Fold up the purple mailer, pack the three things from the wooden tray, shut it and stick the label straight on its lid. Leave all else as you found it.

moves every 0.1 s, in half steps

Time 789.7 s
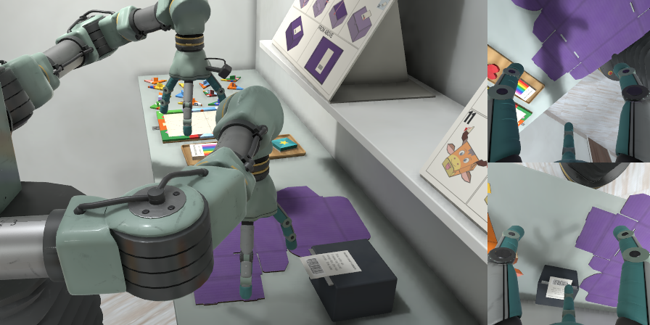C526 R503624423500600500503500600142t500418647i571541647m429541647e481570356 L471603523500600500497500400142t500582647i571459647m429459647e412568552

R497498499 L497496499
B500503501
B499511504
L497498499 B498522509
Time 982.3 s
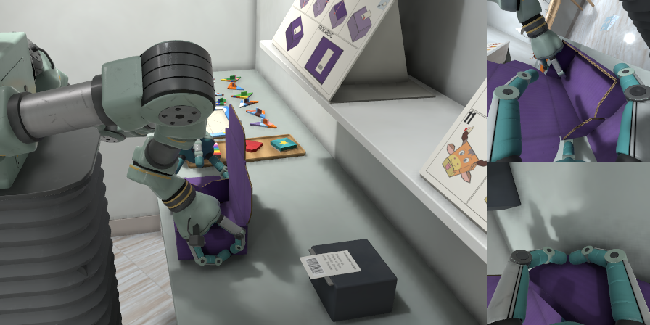C526 R495650461558581507425550542010t500488633i510504631m487509632e478550414 L476634505517535408412547502140t500581646i552470650m420454639e406635588

Lt501490503i496502500m512512507
R497496504e498492514 Lt501490503m513512507
Re494474537 Lt501490503i497502500
R500494504501500497500e491464552 Lt501492503i499501501m512512507
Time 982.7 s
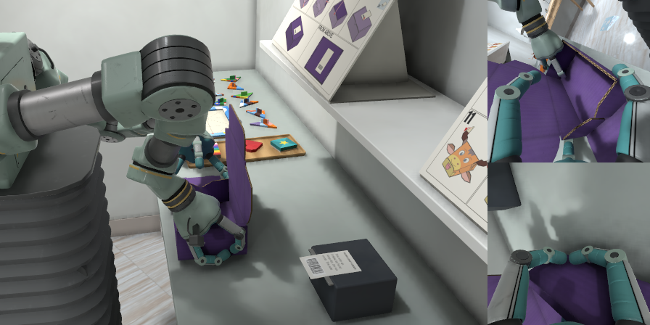C526 R495650461558581507425551542010t500488633i510504631m487509632e478549415 L476634505516535408412547502136t500580646i549472650m421454640e406635588

Re491468547 Lt501493503i501500501m511511507
R500492504 Lt501494502i502499500m510511506
R500494504499500498500 Lt501493503i501499500m511511507
Lt501490503i498501500m513513508
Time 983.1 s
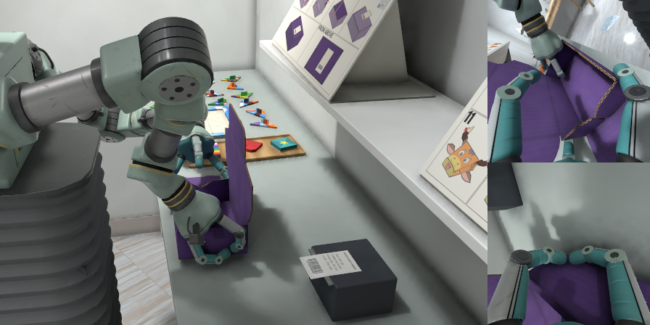C526 R495650461559580507425551542010t500488633i511504631m487509632e477544421 L476634505517535408412547502138t500581646i550471651m420454639e406635588

R499496503 Lt501490503m514513508
Lt501490503i497502500
Lt501492503i499501500
Lt501493502i501500500m513513507
Lt501494502i503498500m512512507
Lt501494502m511511507
Re498502496 Lt501494502i503498499m510511506e507508496
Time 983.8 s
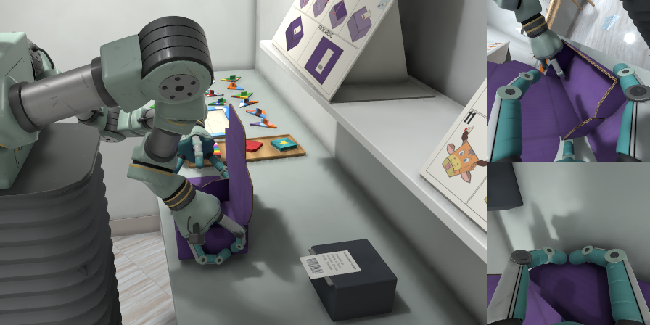C526 R495650461559580506425552542010t500488633i511504631m487509632e477544422 L476634505517535408412547502138t500581646i550471651m420454640e406635588

R499494503 Lt501493503i501499500m511511507
Re492502493 Le513518498
Re490500494 Le515520499
Re487502493 Lt501491503i498501500m513513507e518524500
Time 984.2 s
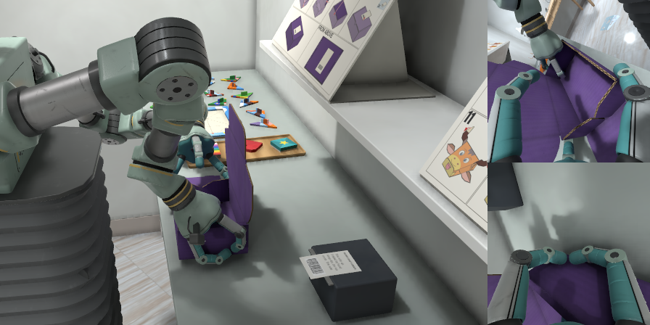C526 R495650461559580506425552542010t500488633i511504631m487509632e476544421 L476634505517535408412547502139t500581646i551470651m420454640e406637588

Re487502491 L497494495t501489503i494503500m516515508e519528497
Re484502490 Lt501488503i493504500m518515508e522550477
Re481504489 Lt501489503m516515508e526574453
Re480504488 Lt501492503i500500501m514514508e530588435
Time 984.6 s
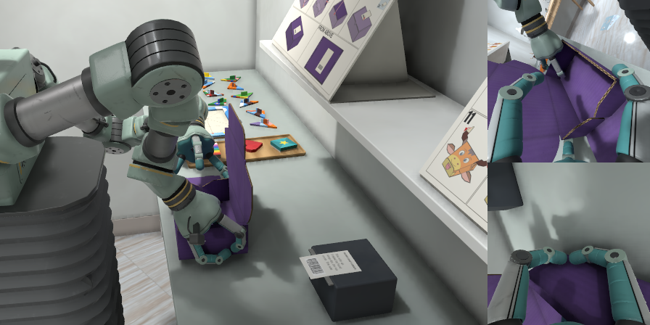C526 R495650461559580506425552542010t500488633i511504631m487509632e474545419 L476634505517535408412547502132t500580646i545474651m422454640e409643587

Re478504489 Lt501494503i505498500m511512507e534588431
Re478504487 Lt501495502i507496500m508510506e538578434
Re478506487 Lt501494502i506497499e539570440
Re478506489 Lt501492503i502499500m511512507e539560444
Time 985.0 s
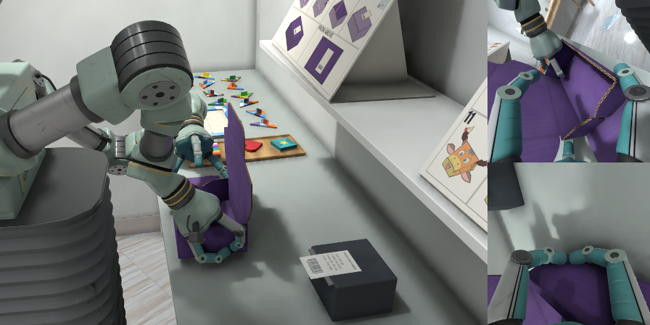C526 R495648461559580506425552542010t500488632i511504631m487509632e470545418 L475634505517535408412547502140t500582646i551471651m420454640e413655578

R501504502500500500500i498501499m501500500 L501500502500500500500t501491503i499500500m512512507
Lt501491503
Ri497501499 Lt501492503
Ri497500499 Lt501493503
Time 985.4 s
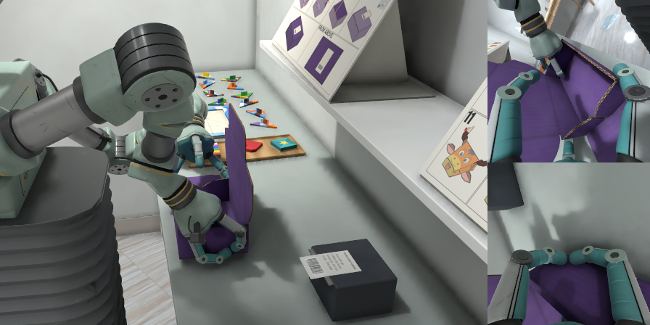C526 R496650461559580506425552542010t500488632i511504631m487509633e471545417 L476634505517535408412547501138t500581646i550471651m420454640e412654579

L496496497
R497498499
Lt501487503i494504500m517515508
R499500498 L499498498t501487503i493505500m518516508
Rm501499499e506500508 L499500498t501487503e497496490
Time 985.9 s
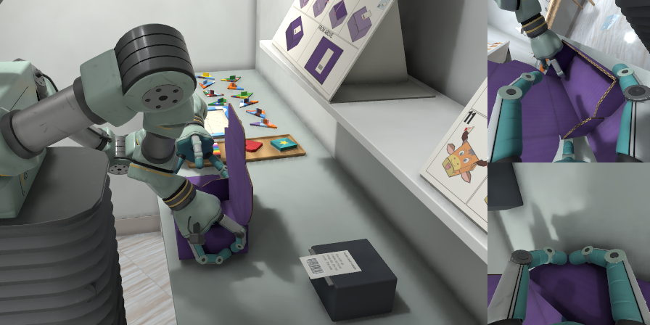C526 R496650461559580506425552542010t500488632i510504631m487509633e471546417 L476634505517535408412547501133t500580647i546474651m422454640e412654579

Re513498512 Lt501491503i499500500m514515508e490488489
Re519496515 Lt501493503i505497500m510513507e484478490
R497498499e521498514 L496498497t501495502i509494499m506510505e480472492
R497498499e520500512 Lt501496502i510494499m505508504e481470494
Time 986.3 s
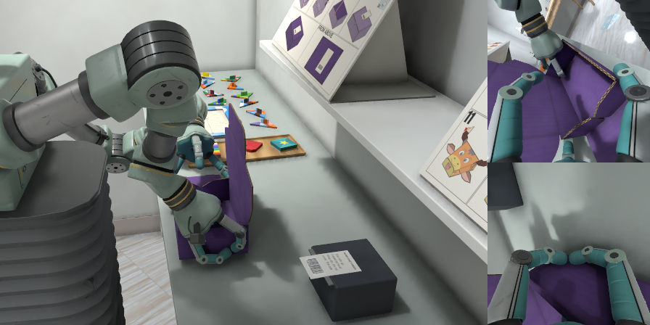C526 R496650462559580506425552542010t500489632i510504631m486509632e473545419 L476634505518535408412547501137t500582646i548472651m421453640e410652577

Re516500510 Lt501496502i509495499m505507504e486474494
L499498498t501496502
Lt501491503i498501500m509509506
Lt501488504i490505501m515512508
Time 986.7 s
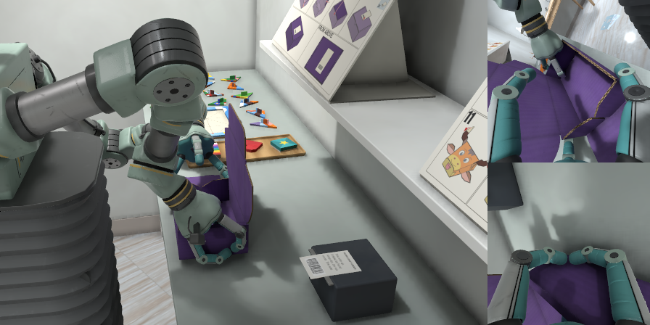C526 R496650462559580506425552542010t500489632i510504631m486509632e475545420 L476634505517535408412547501142t500582646i556468650m420453640e408649577

Lt501484504i485509501m520516509
Lt501486504i489507501m518515508
Lt501489503i496503500m515515507
R497496499 Lt501492503i503498500m511514507
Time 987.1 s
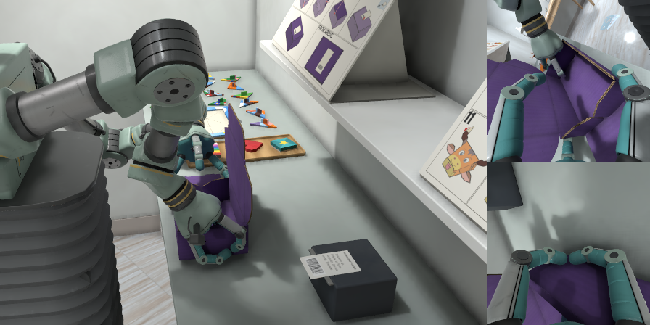C526 R496650461559580506425552542010t500489632i510504631m486509632e475545420 L476634505517535408412547501130t500579647i543476651m423453641e408649577

Lt501494502i508495499m507512505
Lt501495501i510494499m505510504e501490506
Lt501495502i509495499m504509504e499474530
Lt501496502i507496499m504508504e497456551
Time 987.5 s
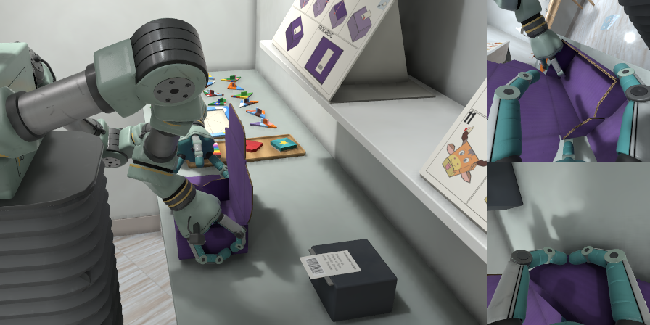C526 R495650462559580506425552542010t500489632i510504631m486509632e475545420 L476634505517535408412547501140t500582646i552470650m420454640e408648578

Lt501496502i505497499m505506504e500444565
Lt501492503i499500500m508508505e501436569
Lt501489504i493504501m513511507e503432568
Lt501487504i488507501m517513508e506428564
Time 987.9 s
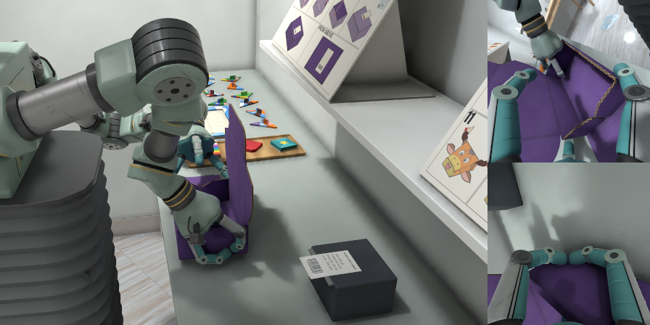C526 R495650461559580506425552542010t500489632i510504631m486509632e475545420 L476634505517535408412547502141t500581647i553469650m420454640e407639588

Lt501487504m517513508e509426558
Lt501488504e511426553
Lt501490503i500500501m512513507e515424546
Lt501492502i504498500m509512506e516426539
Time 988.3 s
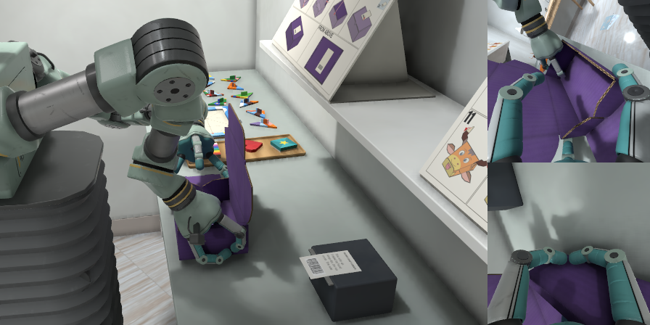C526 R496650461559580506425552542010t500488632i510504631m486509632e475545420 L476634505517535408412547502133t500580647i545474651m422453640e408627597

Lt501493502i506497500m508512506e513442529
Lt501494502i506497499m507511505
Lt501495502i506497499m506510505
Lt501495502
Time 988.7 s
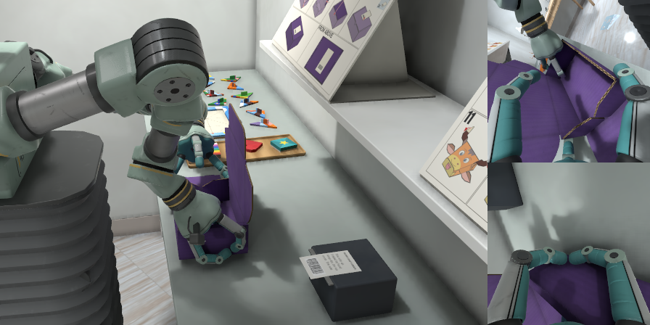C526 R495650462559580506425552542010t500488632i510504631m486509632e475545420 L476634505517535408412547501139t500582646i551471650m421454640e410620601

Lt501495502i503498500
Lt501493503i501499500m508509505
Lt501491503i498501500m509510505
Lt501489504i495503501m512511507
R500498500 L499498498t501487504i491505501m515513508 B499499500
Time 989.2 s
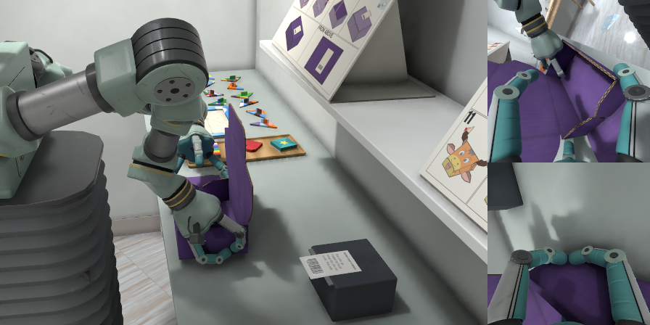C526 R495650462559580506425552542010t500488632i510504631m486509632e475545420 L476634505517535408412547501139t500581646i552470650m421454640e410620601

R504498503 L503498501t501487504 B498498500
R507496505 L507496505t501489503m514514507 B496497500
R512496510 L511496508t501490503i499500500m512514507 B493496500
R514496515 L515496512t501492503i503498500m511513507 B491495500
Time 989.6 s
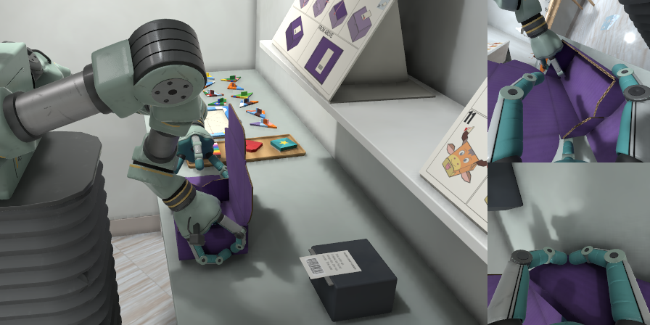C526 R495650461559581506425551542010t500489632i510504631m486509632e474545419 L476634505517535408412547501133t500580647i545474651m422453640e408619600

R518496518 L517496516t501494502i506497499m508512505 B490494500
R522498520 L523496519t501495502i507496499m507511505 B489493500
R528498524 L527498522t501495502i506497499m506510505 B488492500
R529498526e501504520 L530498523t501494502i504497500m506509505 B487491500
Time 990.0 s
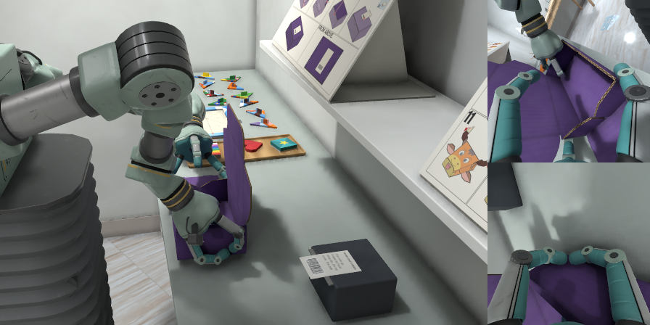C526 R495650461559580506425552542010t500489632i510504631m486509632e470545417 L475634505517535408412547501140t500582646i551470650m420454640e406619596

R530496527e501504520 L529498526t501493502i502499500m507509505 B486490500
R530498527e501506524 L529496526t501491503i499501500m510510506 B486490500
R530496527 L529496526t501491503i496502500m512511506 B486491500
R530498527 L531496525t501491503i495503500 B487492500
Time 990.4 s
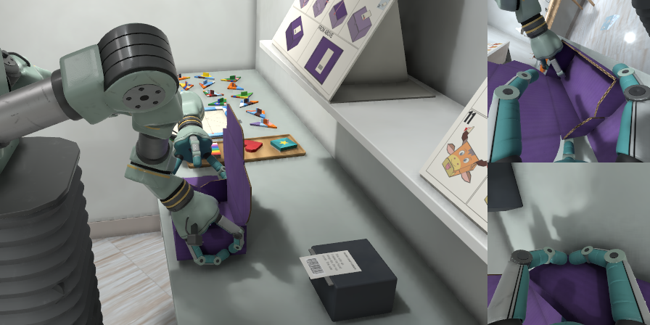C526 R495650461559580506425552542010t500489632i510504631m486509632e465545416 L475634504517535408412547502139t500581646i552470650m420454640e402618591

R529498526 L529498526t501491503 B487492500
R526498525 L525498523t501492502i499501500 B488492500
R522498520 L523498519t501493502i501499500m510511506 B489493500
R520496517 L520496517t501494502i502499500m509510505 B491494499
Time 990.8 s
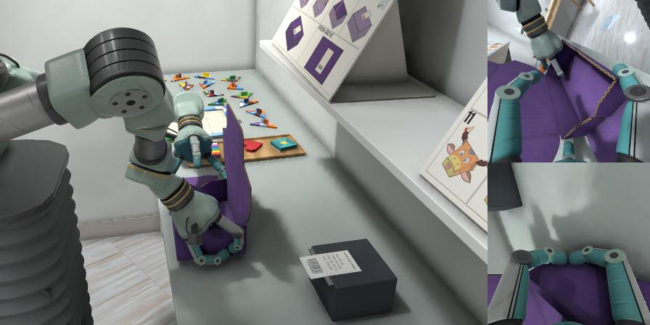C526 R495650461559580506425552542010t500489632i510504631m486509632e461547414 L475634505517535408412547501136t500580646i549472650m421454640e400618586

R517496516 L516498514t501495502i504498500m507509505 B493496499
R513498512 L513498512t501495502i504498500 B495497500
R508498507 L508498507t501495502m506509505 B497498501
Lt501492503i500499500m508510506
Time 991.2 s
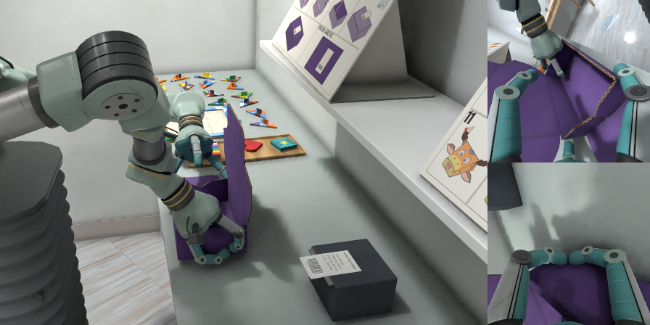C526 R495650461559580506425552542010t500489632i510504631m486509632e459547413 L475634505517535408412547501140t500582646i553470650m420454640e399617584

Lt501491503i497501500m510511506
Lt501490503i496502500m511511506
Lt501491503
R499496498 L498496496t501493502i499501500
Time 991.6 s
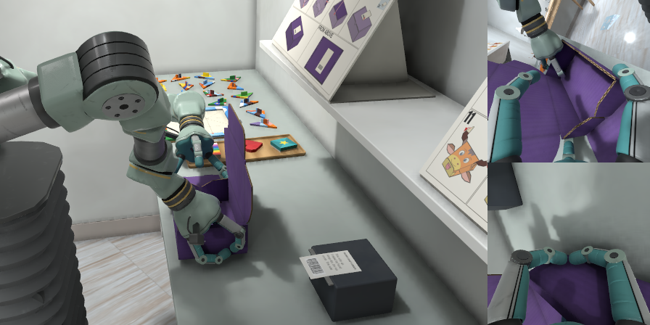C526 R495650462559580506425552542010t500489632i510504631m486509632e459547413 L476634505517535408412547501137t500580646i550471650m421454640e399617584

Rm502499499 Lt501494503m510510506
Lt501494502i502499500m509510505
Lt501494502i503499500m508509505
Lt501493502m507509505
Lt501493502i501499500m508510505
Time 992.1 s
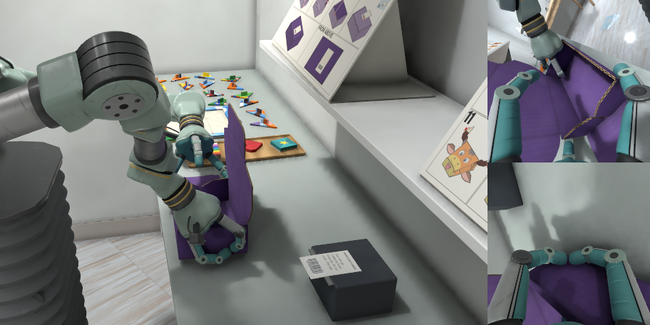C526 R495650462559580506425552542010t500489632i510504631m486509632e459547413 L476634505517535408412547501139t500581646i552470650m421454640e399617584

Lt501491503i499500500m509510506
Lt501492503
Lt501493503m510510506
Lt501494502
R499498498501500497500 Lt501494502
R497498499502500495500e506514495 Lt501492503i499501500m511511506
R497500499e508520489 Lt501492503
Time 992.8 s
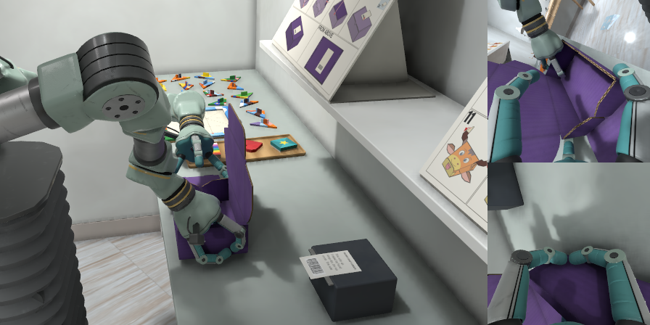C526 R495650462560580507426553542010t500489632i510504631m486509632e459548413 L476634505517535408412547501138t500581646i551471650m421454640e399617584

R497500499503500492500e510524488 Lt501493503m510511506
Lt501493503
Lt501493503
Lt502489503i498501500m511512506
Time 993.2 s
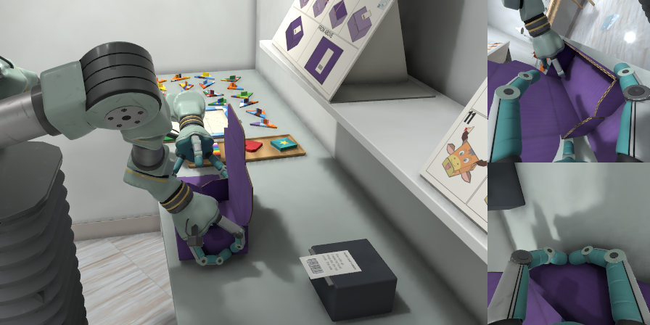C526 R496650462562578507427554542010t500489632i510504631m487509632e460550412 L476634505517535408412547501139t500582646i550471650m421454640e399617584

Lt502488504i496502501m512512507
Lt502488504i496502501m513513507
Lt502491503m512513507
Lt502491503i500500499m511513507
Lt502491503i501500500
Lt502491503i502499500
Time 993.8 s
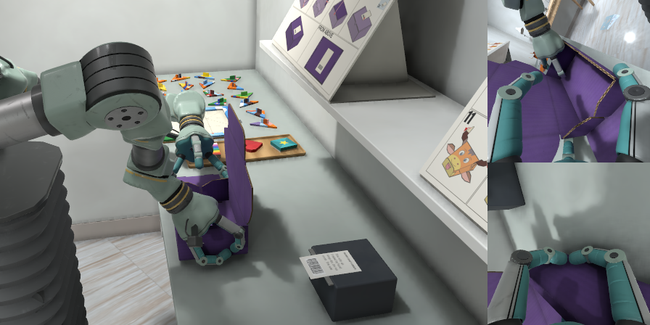C526 R495650462562578507427554542010t500489632i510504631m487509632e460550412 L476634505517535408412547502136t500581647i547473651m421454640e399617584

R498498496501500497500e503510496 Lt502492502i503498500m509512506
R498498496502500495500e505516493 Lt501493502i504498499m508511505
R498498496503500492500e507524492 Lt501493502
R499496498502500490500e508524489 Lt501494502i503498500m507510505
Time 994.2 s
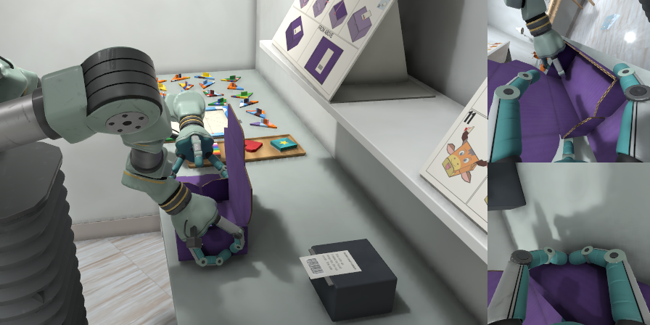C526 R495650462564576508429555543010t500489632i510504631m487510632e460551411 L476634505517535408412548501138t500581646i551471650m421454640e399617584

R499496498502500490500 Lt501494502i503498500m506509504
Lt501495502
Lt501493503i500499500
Lt501490503i497502500m509511505
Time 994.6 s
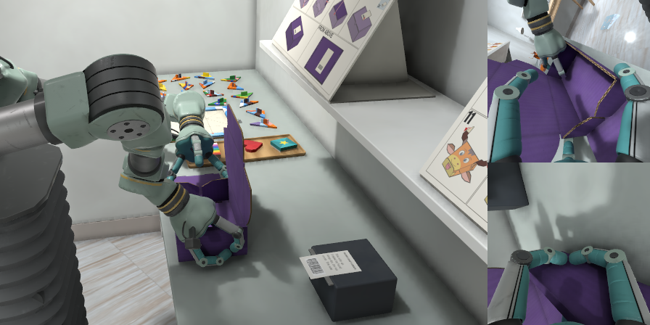C526 R496650462566574508430558543010t500489632i510504631m487510632e461553410 L476634505517535408412548501140t500582646i553469650m421454640e399617584

Lt502488504i495503501m510512506
Lt502487504i493504501m512513507
Lt502489504
Lt502490503i497502500
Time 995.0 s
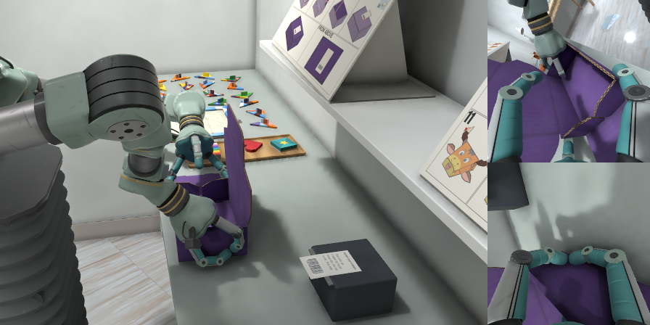C526 R496650461566574508430558543010t500489632i510504631m487510632e461554410 L476634505517535408412548502134t500581647i546473651m422454641e399617584

Lt502491503m510514506
Lt502491503i501499500m509513506
Lt502492503i503498500m508512506
R498496496 Lt502493503i505497500m506511505
Lt502493502i505497499m506511504
Lt502493502
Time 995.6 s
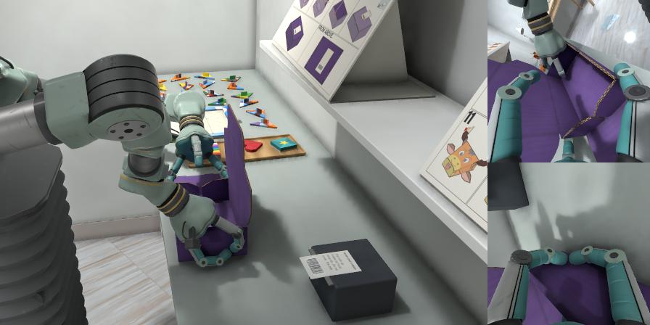C526 R496650461566574508430558543010t500489632i510504631m487510632e461553410 L476634505517535408412548502139t500582646i551471651m421454640e399617584

Lt502491503i500500499m507512505
Lt502489503i498501500m508512505
Lt502490503
Lt502492503i500500501m507511505
Lt502493503i501499500
R497498499502500495500e504512495 Lt502494503i502499500m506510505
R497496499503500492500e505518493 Lt502490503i499501500m508511505
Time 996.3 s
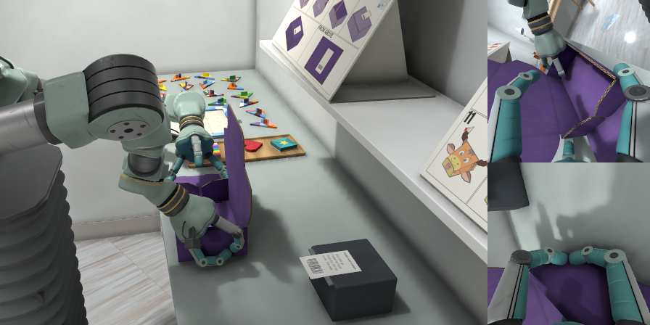C526 R496650461567574508431558543010t500489632i510504631m487510632e461554410 L476634505517535408412548502139t500582646i551470651m421454640e399617584

R496496497502498490500 Lt502488504i497502500m510513506
R499496498502498490500e506522490 Lt502486504i495503500m511514506
R499496498 Lt502489503
R499496498502500495500 Lt502490503i499501500m509513506
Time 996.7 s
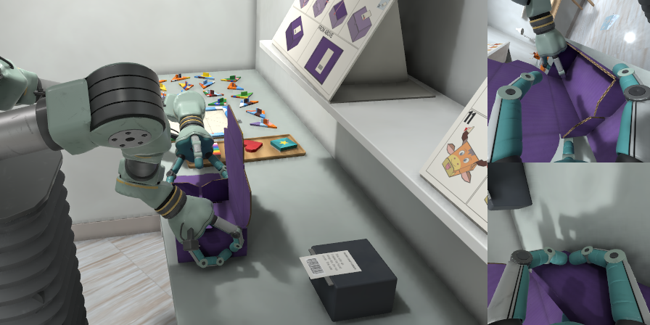C526 R496650461570571509433560543010t500489632i510504631m487510632e462556409 L476634505517535408412548502134t500581646i547473651m422454640e399617584

Lt502492503i502499500m507512505
Lt502493503i504498500m505510505
Lt502494503i506497500m504509504
Lt502494502i506497499m504508503
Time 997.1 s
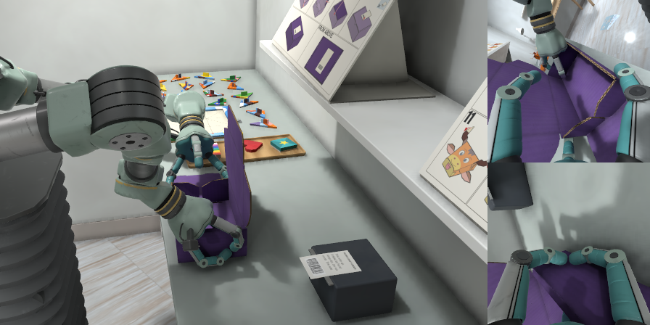C526 R496649461570571509434561543010t500489632i510504631m487510632e462557409 L476634505517535408412548502139t500582646i550471651m421454640e399617584

Lt502493502
Lt502488503i497501500m508511505
Lt502487504i494503501m510512506
R496500497 Lt502488504
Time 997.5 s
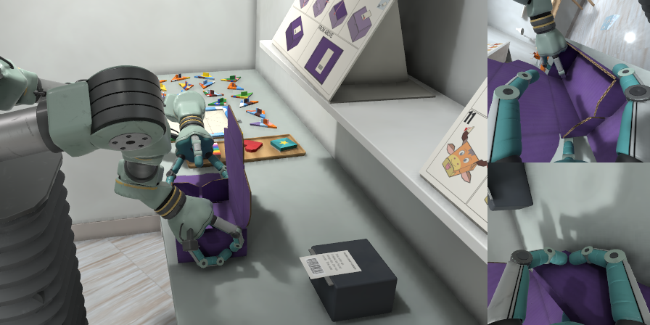C526 R496649461570571509434561543010t500489632i510504631m487510632e462557409 L476634505517535408412548502137t500580646i551471650m421454640e399617584

Lt502491503i498501500m509512505
R496502497 Lt502492503m508511505
R499502498 Lt502492503i501499500m507511505
Lt502492503i502499500m506511505
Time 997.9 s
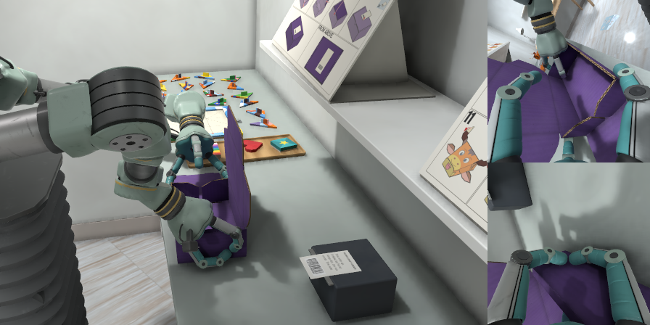C526 R496650461570571509434561543009t500489632i510504631m487510632e462557409 L476634505517535408412548502136t500581646i548472651m422454640e399617584

Lt502492503i502499500m505510504
Lt502492503i502499500
Lt502492503
Lt502491503i500501500m507511505
Lt502488504i498501500m508511505
Lt502487504i497502500m509512506
Lt502489503
Re500498509 Lt502490503
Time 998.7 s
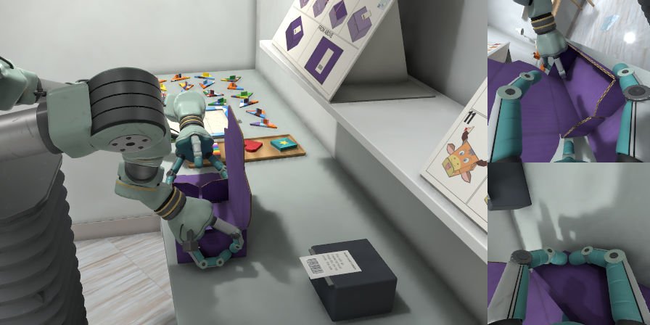C526 R496650461570571509433560543009t500489632i510504631m487510632e462557408 L475634505517535408412548502136t500581647i548472651m421454640e400617584

R497500499502500495500e494484532 Lt502491503i500499500m508512505
R499500498501500493500e487466554 Lt502492503i502499500m507511505
Re483464567 Lt502493503i504498500m505510504
R499502498501500493500e483470567 Lt502493503i504498500m505509504
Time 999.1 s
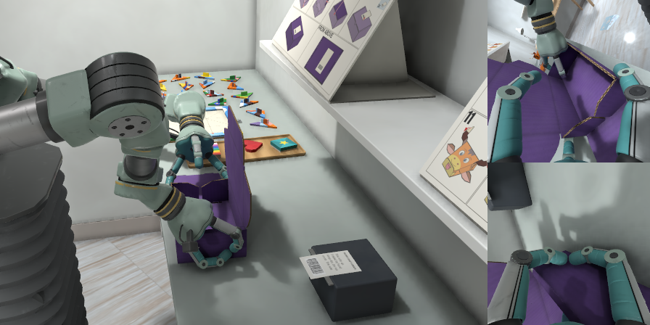C526 R496650461571570509434561544009t500489632i510504631m487510632e461553414 L476634505517535408412548502138t500582646i550471651m421455640e399617584

R499502498501500493500e488484551 Lt502493502i503498499m504508503
Lt502489504i499500500m507510505
Lt502485504i494504500m511513506
Lt502487504i494503501m511512506
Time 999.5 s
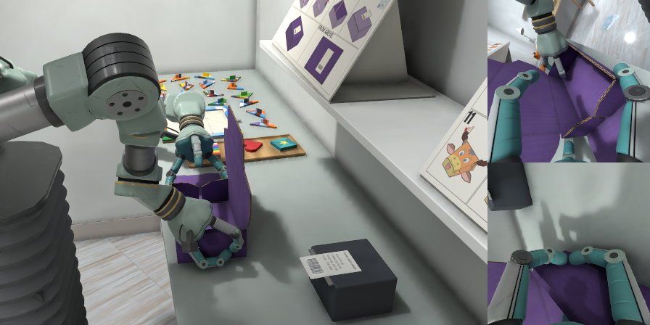C526 R496650461571570509434561544009t500489632i510504631m487510632e459549419 L475634505517535408412548502138t500581646i550471650m421455640e399617584

Lt502489504i497502501m510512506
Lt502491503i501500500m508511505
Lt502492503i503499500m507511505
Lt502491503i502499500
Lt502490503
R499504498 Lt502490503
R499506498 Lt502490503i499500500
R499508498 Lt502490503
R499510498499500494500 Lt502491503
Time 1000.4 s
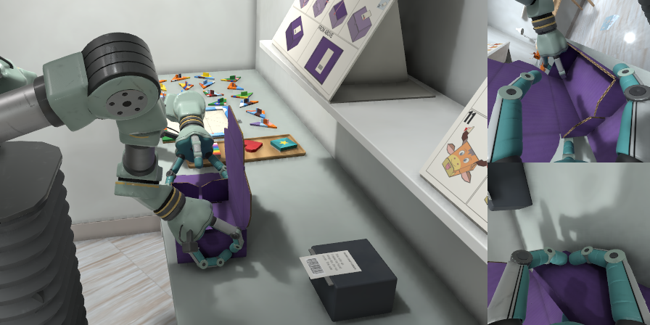C526 R496650461571570509434561544009t500489632i510504631m487510632e459549419 L475634505517535408412548502136t500581646i549472651m421454640e400617584

Lt502491503
Lt502491503i501500500m507511505
Rm501498500 Lt502491503
Lt502491503
